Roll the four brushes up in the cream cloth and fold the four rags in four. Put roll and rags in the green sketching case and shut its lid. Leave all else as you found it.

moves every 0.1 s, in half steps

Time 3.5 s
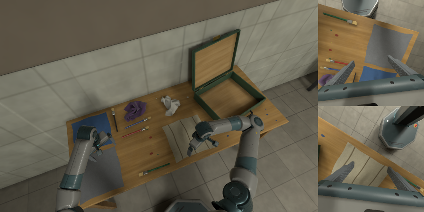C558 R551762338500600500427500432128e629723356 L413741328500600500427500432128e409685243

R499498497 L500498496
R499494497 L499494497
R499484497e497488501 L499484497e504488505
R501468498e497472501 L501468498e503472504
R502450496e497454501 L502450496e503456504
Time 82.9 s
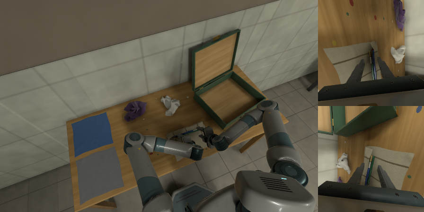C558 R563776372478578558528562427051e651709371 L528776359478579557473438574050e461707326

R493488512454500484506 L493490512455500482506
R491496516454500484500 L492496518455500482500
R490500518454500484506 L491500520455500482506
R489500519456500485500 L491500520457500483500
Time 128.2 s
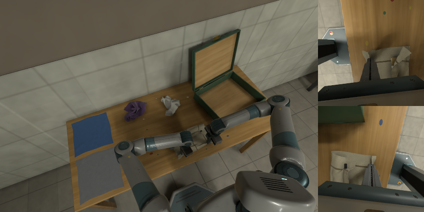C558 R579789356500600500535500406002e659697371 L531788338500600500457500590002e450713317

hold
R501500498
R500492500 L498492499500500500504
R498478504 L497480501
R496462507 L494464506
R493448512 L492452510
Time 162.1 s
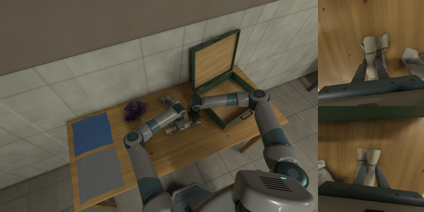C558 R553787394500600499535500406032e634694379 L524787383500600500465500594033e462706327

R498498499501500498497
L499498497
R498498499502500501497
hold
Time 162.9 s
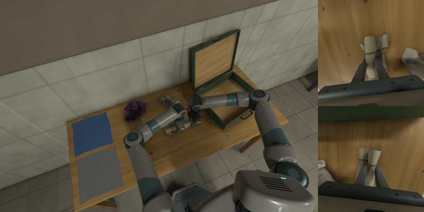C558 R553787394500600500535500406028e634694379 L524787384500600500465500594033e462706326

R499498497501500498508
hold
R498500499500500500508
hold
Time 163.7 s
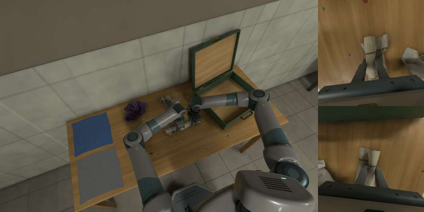C558 R553787394500600499535499406026e633694379 L524787383500600500465501594033e462706326

R501470489490500497500 L503470490489500496500e507482508
R504462489487500495500 L504462489485502494500
R503458486483500493508 L504456484483502493496
R503456481482500492500 L504456480482502492508
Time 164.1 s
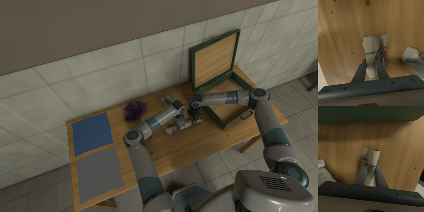C558 R554782393503600492535492407026e633692380 L525782382503600492465508593033e463703328

R507462470475500491500 L508462468475500491500
R514466458468500487500 L515466456467502489500
R519472444462500486500e473500503 L519470444462500486500
R520472438460500485500e473500503 L522472439460500485500
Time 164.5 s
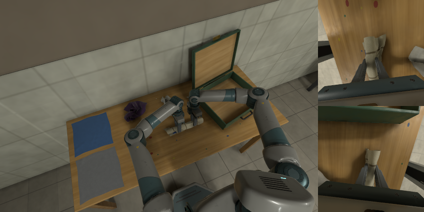C558 R556776387509597476534474409024e630691380 L527776376509597476466526591032e465702329

R521472436459500484508 L521472436459500484500
R521472436459500484500 L521472436459500484500
R522474435458500486508 L522474435456500485500
R522478435458500486500 L523480433458502486500
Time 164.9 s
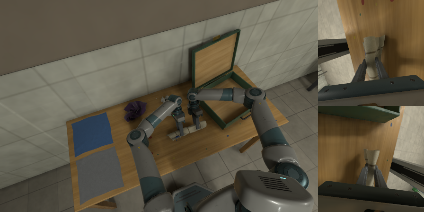C558 R560772377517587454530451418021e627692381 L531772366518587454469549582032e468705329

R524488431458500486508 L524488431458502486500e531528501
R523496428457500483500 L523496428459500484500e526522503
R523502428457500483508 L523502428459500484500e525522500
R522504430459500484500 L523504428459500484500e527522501
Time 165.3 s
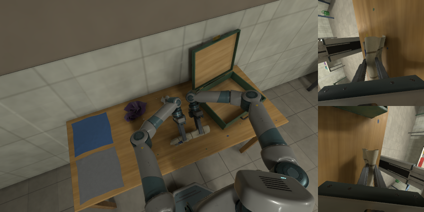C558 R564771366524572435525430433018e624698380 L535771355524572435475570567032e471709329

R520504438464500487508 L520502438464500487500e526518503
R517502448472500489500 L516502450470500488500e522518501
R512500466482500492508 L511500467482500492497e516516500
hold
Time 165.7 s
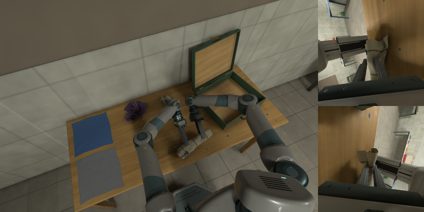C558 R567772357528557423520418446016e622703378 L538772346529557423481582553028e474712329

L502498492496500498497
hold
L499498497500500500497
R499498497499500502500
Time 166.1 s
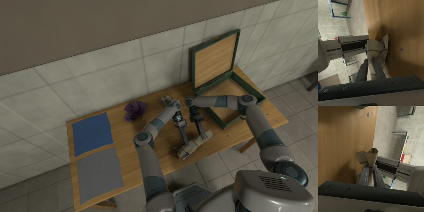C558 R567772357529556422519417447016e622704378 L539772346529555422481583552022e474713329

L499498497502500501497
hold
L497498496500500500497
L499498497
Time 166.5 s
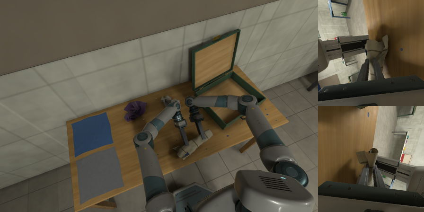C558 R567772357528556422520417448016e622704378 L539772346529556422481583552016e474713329

L499498497500500500497
hold
L499498497500500500497
hold
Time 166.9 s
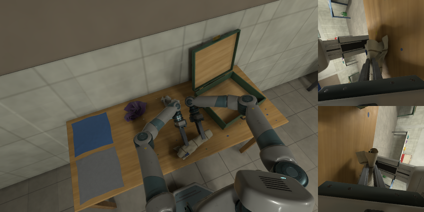C558 R567772357528556422520417448016e622704378 L539772346529556422481583552010e474713329

L499498497500500500497
hold
L499498497500500500497
hold
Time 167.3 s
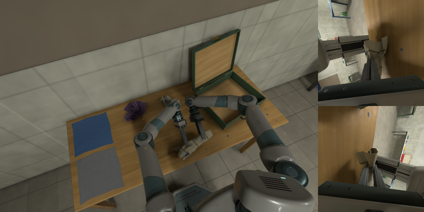C558 R567772357528556422520417448016e622704378 L539772346529556422481583552002e474713329

hold
hold
hold
L500498496500500500508
hold
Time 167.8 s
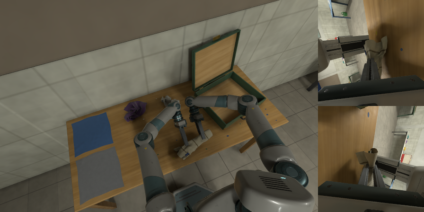C558 R567772357528556422520417448016e622704378 L539772346529555422481583552003e474713329

hold
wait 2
R498502499502500501500 L496500503503500499500
R498506504 L493504508504500500500
R496510507506500501500 L492506514506500501500
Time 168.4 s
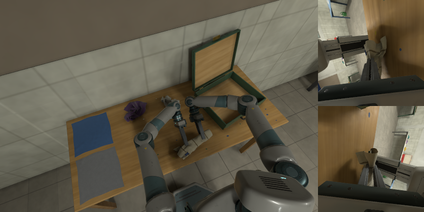C558 R567773357528556422520417447016e622704378 L538772347529556423481583553003e474713329

R495514509506500501500 L490508518507500504500
R494516511508500502500 L490510522507500504500
R496516511508500502500 L489510524507500504500
R495514513510500503500 L489510524510500503500
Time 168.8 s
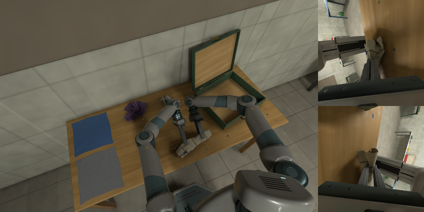C558 R567776359528560425521420444016e621705378 L537774351528560425479580556003e476712330

R494512515510500503500 L489508524510500503500
R490510518510498503500 L489506524511500504500
R491508520510498503500 L489504524510500503500
R490506522510500503500 L488502526511500504500
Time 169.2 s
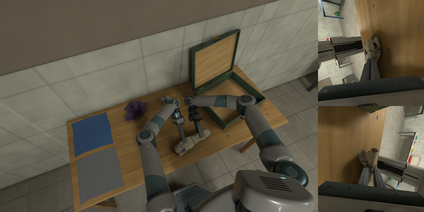C558 R565778363527564428523423440016e620704378 L535775355527564428478577560003e477710330

R490506522511500504500 L488502526511500504500
R490506522511500504500 L488502526511500504500
R490504522511500504500 L488502526511500504500
R490504522511500504500 L488502526511500504500
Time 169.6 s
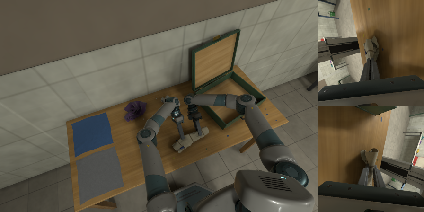C558 R564779367525569432524428435016e620703378 L533776360525569432476572565003e478709331

R490504522511500504500 L488500526511500504500
R490504522511500504500 L488502526511500504500
R490504522511500504500 L487502527511500504500e516484509
R490506522511500504508 L487502527511500504500e516484509
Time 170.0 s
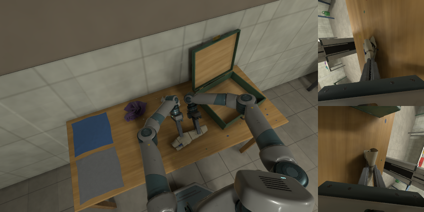C558 R562780371523574437526433431016e620702379 L531777365524574437474568569003e479707332

R490506522511500504500 L487500527511500504500e514484508
R489506524515500506500 L488502526515500506500e504486505
R488506526517500507500 L489502528519500506500e495484504
R487506527521500507500e503482504 L489504528523500508500
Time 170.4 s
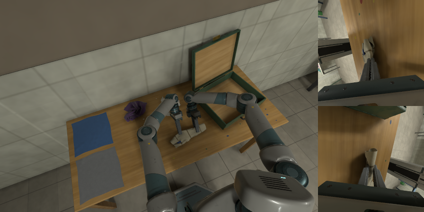C558 R561781375521580443528439425016e620701379 L529777370521580443472561575003e479704333

R489506528523500508500 L488504530523500508500
R488506530525500509500 L486504529525500509500
R489506528525500509500 L486504529525500509500
R490506526523500508500 L488504526523500508500
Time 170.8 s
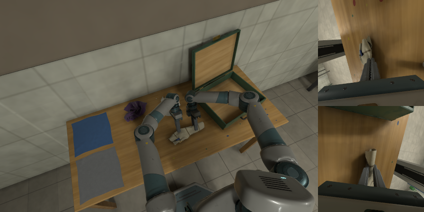C558 R559783380517587454530451418015e622698380 L527778375516588455470548582003e476700333

R491502520519500506500 L491502520518500505500
R493500512 L493502512512500502500
hold
hold
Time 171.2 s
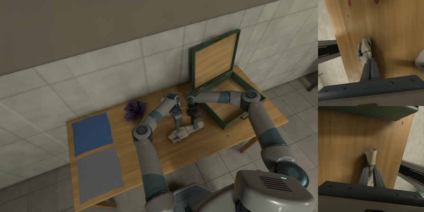C558 R558783383515591460532457415015e624697380 L527779377515591460469542585003e473699333

hold
hold
hold
R501500498504500502490 L500504496504500502510
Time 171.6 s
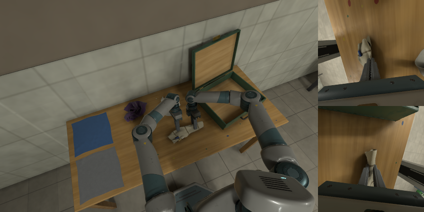C558 R558783383515591460532458415015e624697380 L527779378515591461469542585003e473699333

R500500500508500502510 L501510494507500504506
R500498500510500503507 L502512492510500503500
R498498499510500503507 L500508491510500503504
R498496499510500503500 L498504495508498502500
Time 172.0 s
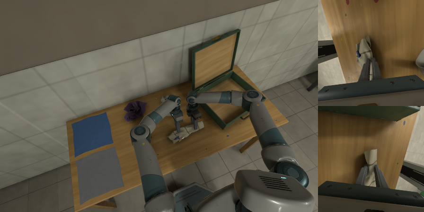C558 R558783383513593465532462413033e626696380 L527781377513593465468537587017e471699332

R498494499508500502514 L497500496506500501514
R498492499505500503500 L499494497506500501500
R498488499505500503500 L500490500506500501500
R497480501508500502500 L498480499507500504500
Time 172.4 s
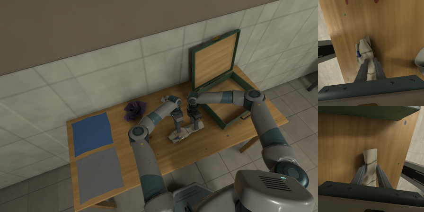C558 R557782383512594468533466412040e628695380 L527781377512594469467534588022e469698331

R497470505508500502504 L497474501507500504503
R496462507510500503500 L496468503510500503500
R496460507510500503500e507472504 L496466503510500503500
R495462504510500503500 L496468503508500502500e490474501
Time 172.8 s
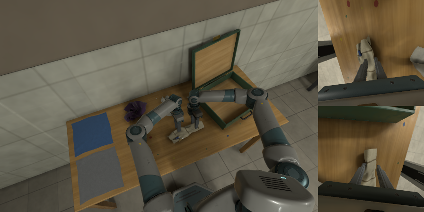C558 R557777385510596473533472410044e630691380 L526776378510596473467528590025e466695331

R495468504 L499470502508500502500
R498478504504500502500 L499478502
R499488502502500501503
hold
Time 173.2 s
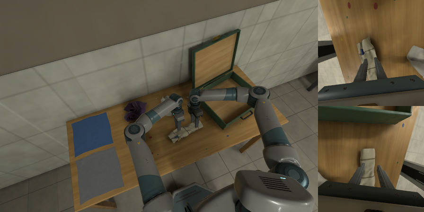C558 R557774386509597476534474410047e631688381 L526773378509597476466526591025e465691331

R499496497
hold
hold
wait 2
R515488501508500502500 L481490485508500502507
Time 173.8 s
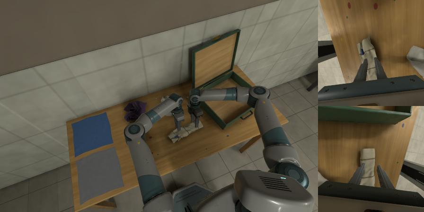C558 R557773386509597476534474409047e631688381 L526773378509597476466526591025e465691331

R536476506517500507500 L459478471515500506518
R560462510526500510500 L431464455526500510500
R576452512533500511503 L419456444533500511507
R576452512531500510500 L419456444531500510500
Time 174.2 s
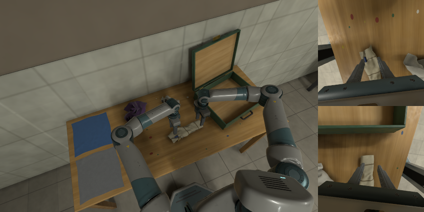C558 R567768388504599490535490407050e644684379 L516767371504600491465510593050e451686325

R563460510526500510500 L433462452526500510500e418458450
R540474506517500507500e554480481 L456474469
L477488483507500504500e476486485
R506494501e503494499 Le492500493
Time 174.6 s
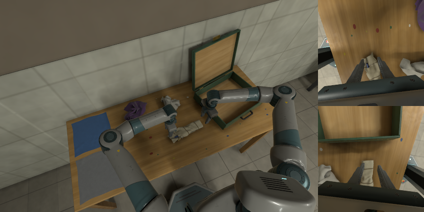C558 R573764389500600500535500406050e656681375 L509763367500600500465500594050e441680318

Re497500501
hold
hold
hold
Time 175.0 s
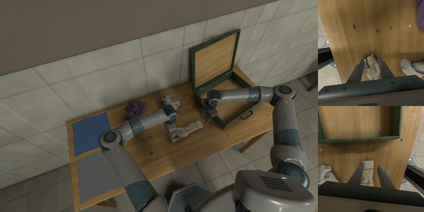C558 R573764389500600500535500406050e656680375 L509764366500600500465500594050e440680318

hold
R496512503500500500509 L500512500500500500509
R494526506500500500525 L501526503500500500524
R492544511 L502546505
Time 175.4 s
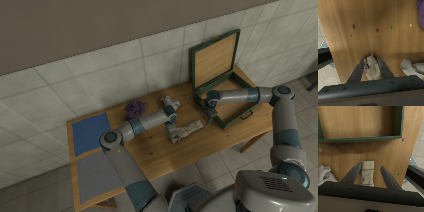C558 R573766390500600500535500406075e655681375 L509766367500600500465500594050e441682318

R490556515500500500509 L502556505501500498534
R488556514 L503558504
R489546512 L502548505
R492528507 L502530501
